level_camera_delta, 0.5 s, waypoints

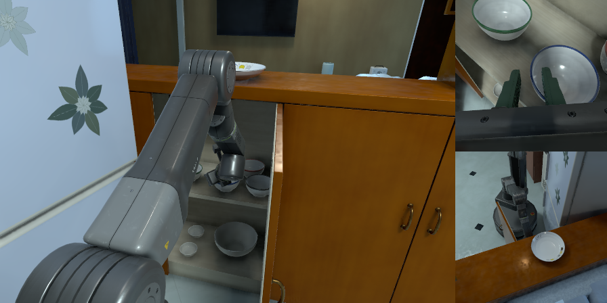R -42 547 966, -28 58 77, 86 -21 47, 28. Camera 634, 1 41 91, 100 -1 0

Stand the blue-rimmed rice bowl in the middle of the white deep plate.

R494527523500500500500
